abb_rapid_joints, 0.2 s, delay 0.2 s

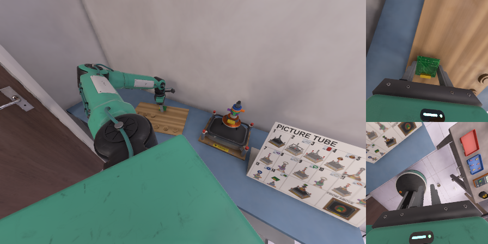R joints 120 63 -103 123 -71 95 -131, 454 -291 339, 1 0 -100, 17 -99 1, 18. L joints 92 100 -119 82 -86 63 -53, 332 772 27, 1 -1 -100, -56 -83 0, 55. Torso joints 634. Base. Head 59 47. Camera 94 70 644, 35 58 -73, 86 -52 0
T_ROB_R: MoveAbsJ [120.3,63.0,-102.7,122.8,-71.4,94.7,-130.8], vmax, fine, tool0;
T_ROB_R: g_MoveTo 17.9;
T_ROB_L: MoveAbsJ [91.9,99.7,-118.8,81.8,-85.5,62.6,-52.9], vmax, fine, tool0;
T_ROB_L: g_MoveTo 54.7;
Set_torso [633.7];
Set_base [0.0,0.0,0.0];
Set_head [59.0,46.9];

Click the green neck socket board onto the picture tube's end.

T_ROB_L: MoveAbsJ [92.0,100.4,-117.1,82.6,-86.2,64.5,-52.6], vmax, fine, tool0;
T_ROB_L: g_MoveTo 44.9;
Set_head [58.8,46.9];
